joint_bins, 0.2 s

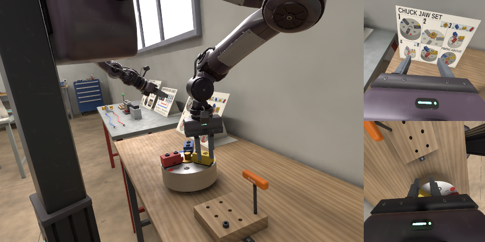R joints 54 52 -99 120 -65 -37 97, 272 -173 942, 0 0 -100, -81 59 0, 27. L joints 87 82 -132 106 11 -14 -95, 540 373 1061, 81 -15 -57, -18 -98 0, 70. Torso joints 935. Base. Camera -198 -628 1232, 63 73 -26, 74 -67 -10

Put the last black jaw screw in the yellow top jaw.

129 159 115 142 150 126 27 62 128 128 128 128 128 128 128 162 128 128 128 128
